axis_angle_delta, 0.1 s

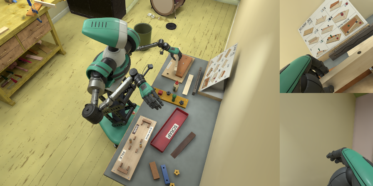R 479 -297 481, 81 -14 -57, 32 -71 63, 96, tips 15 -12 123, 21 106 124, 4 106 125, -13 107 122, -28 104 102. L 389 465 100, 35 10 -93, -92 -16 -36, 19, tips 15 -29 124, 21 -63 125, 4 -64 125, -12 -65 122, -27 -63 109. Base. Camera 627 -888 1375, -25 54 -81, 91 42 0

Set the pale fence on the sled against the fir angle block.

right position: 0.0 0.0 0.0
left position: 0.0 0.0 -0.3; gripper: 0.5; thumb: 0.1 -1.9 -0.6; index: 0.0 0.8 -0.2; middle: 0.0 0.4 -0.1; ring: 0.0 0.3 -0.1; little: 0.0 0.0 0.0
base: 0.0 0.0 0.0
